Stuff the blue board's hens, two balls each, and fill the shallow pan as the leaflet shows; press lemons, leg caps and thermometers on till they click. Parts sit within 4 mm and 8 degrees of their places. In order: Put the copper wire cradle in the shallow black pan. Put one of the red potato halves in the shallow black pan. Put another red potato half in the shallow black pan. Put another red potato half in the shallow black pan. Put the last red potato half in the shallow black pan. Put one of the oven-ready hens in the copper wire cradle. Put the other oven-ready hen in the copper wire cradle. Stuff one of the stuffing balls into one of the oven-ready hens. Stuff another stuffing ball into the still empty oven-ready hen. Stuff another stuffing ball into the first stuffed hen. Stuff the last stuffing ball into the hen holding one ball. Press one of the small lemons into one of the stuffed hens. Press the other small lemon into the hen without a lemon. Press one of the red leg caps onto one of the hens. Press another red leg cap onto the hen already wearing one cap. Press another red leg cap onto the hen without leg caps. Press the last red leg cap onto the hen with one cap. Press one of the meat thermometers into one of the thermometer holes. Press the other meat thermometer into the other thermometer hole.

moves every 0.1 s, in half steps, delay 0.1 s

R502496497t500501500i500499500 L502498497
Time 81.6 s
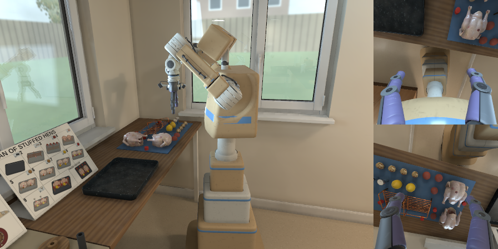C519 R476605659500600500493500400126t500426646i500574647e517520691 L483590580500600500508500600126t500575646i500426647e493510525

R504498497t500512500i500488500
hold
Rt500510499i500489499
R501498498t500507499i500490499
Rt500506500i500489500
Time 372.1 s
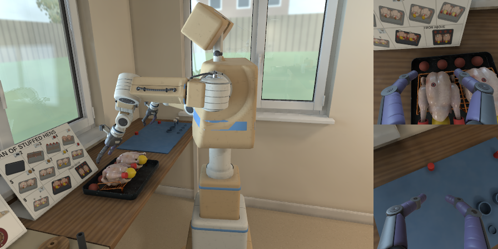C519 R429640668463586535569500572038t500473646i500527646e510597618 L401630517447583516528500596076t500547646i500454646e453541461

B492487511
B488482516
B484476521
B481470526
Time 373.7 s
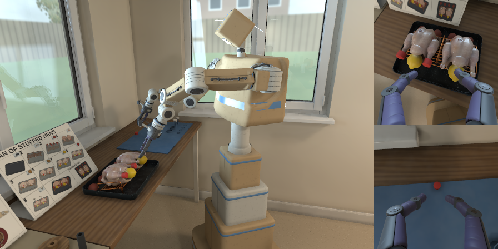C519 R414640680453586519537500593038t500473646i500527646e508597662 L444630529445583495491500600076t500547646i500454646e511541496

B477462533
B480467529
B483472524
B486477520
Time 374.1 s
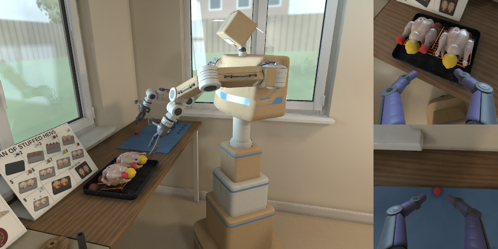C519 R409640682452586514528500596038t500473646i500527646e504597674 L454630535446583490481500598076t500547646i500454646e524541509

B489482516
B492488511
B496494505
hold
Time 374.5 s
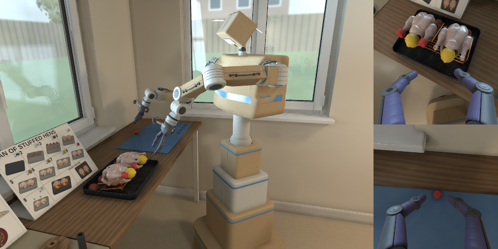C519 R407640683451586512524500597038t500473646i500527646e502597680 L459630538446583487477500597076t500547646i500454646e531541516

hold
hold
hold
hold
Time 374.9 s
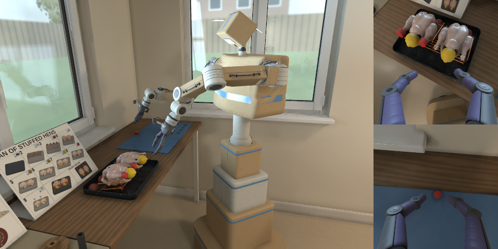C519 R407640683451586512524500597038t500473646i500527646e502597680 L458630538446583487477500597076t500547646i500454646e531541516

hold
hold
R500514500
R495536504
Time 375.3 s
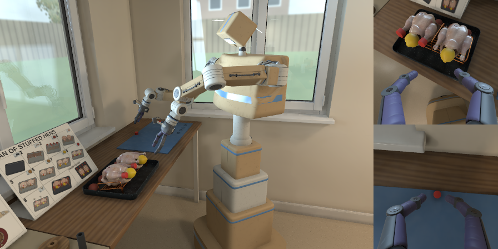C519 R407641683451586512524500597038t500473646i500527646e502597680 L458630538446583487477500597076t500547646i500454646e531541516

R493556508
R493566508
R496562507
R497552505
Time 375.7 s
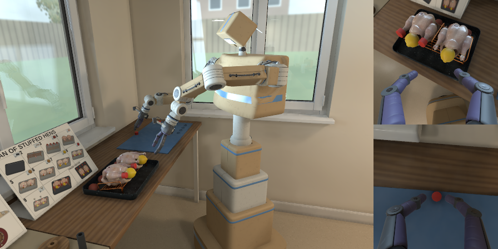C519 R405656685451587512524500597038t500473646i500527646e501596680 L458630538446583487477500597076t500547646i500454646e531541516

R501538503
R503526499
R504512497
hold
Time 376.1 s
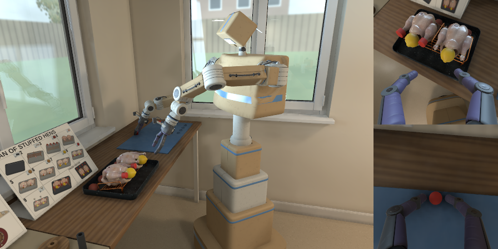C519 R404663685451586512524500597038t500473646i500527646e499595679 L458630538446583487477500597076t500547646i500454646e531541516

hold
Rt500505500i500495500
Rt500511500i500489500
Rt500501500i500497500
Rt500506498i500488497
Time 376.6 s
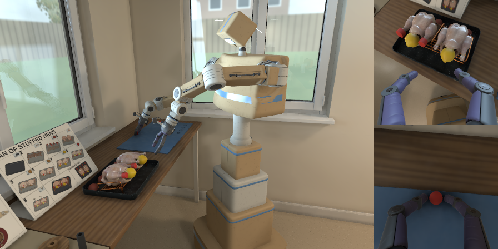C519 R404663685451586512524500597025t500479646i500521646e499595679 L458630538446583487477500597076t500547646i500454646e531541516

Rt500512496i500481493
Rt500517494i500477491
Rt500510498i500487496
Rt500505499i500492498
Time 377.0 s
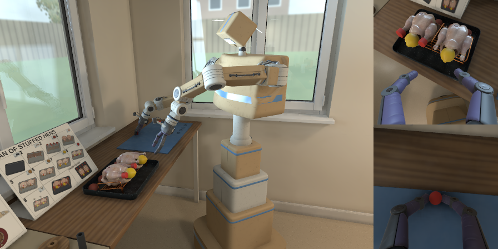C519 R404663685451586512524500597018t500482645i500517645e499595679 L458630538446583487477500597076t500547646i500454646e531541516

hold
hold
Rt500506498i500490497
hold
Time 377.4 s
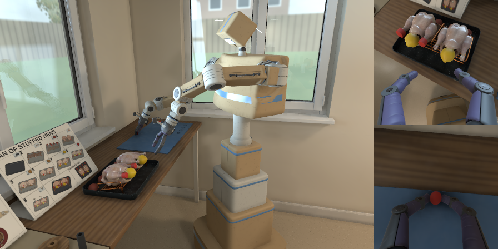C519 R404663685451586512524500597018t500482645i500517646e499595679 L458630538446583487477500597076t500547646i500454646e531541516

R504494500
R507494499
hold
hold
